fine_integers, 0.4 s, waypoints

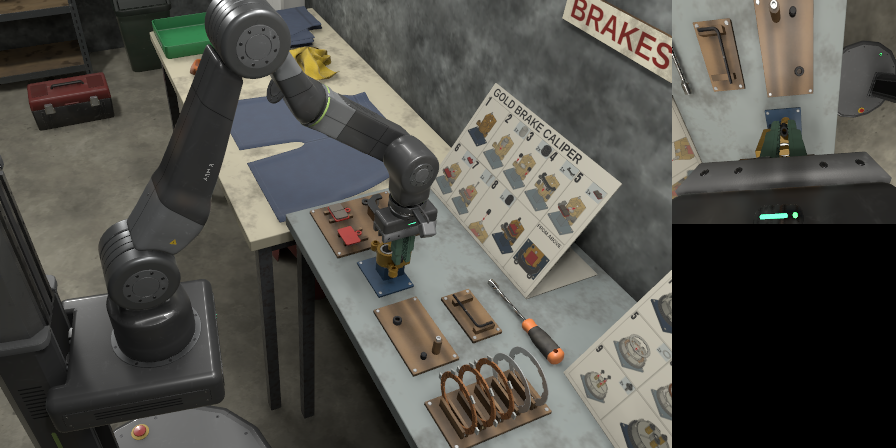R 545 25 116, 1 0 -100, -99 -17 -1, 11. Base. Camera 196 -799 970, 19 73 -66, 97 -23 2
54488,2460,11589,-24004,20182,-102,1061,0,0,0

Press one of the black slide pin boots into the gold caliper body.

54043,3985,9678,-23977,20172,-44,49,13,-60,-1
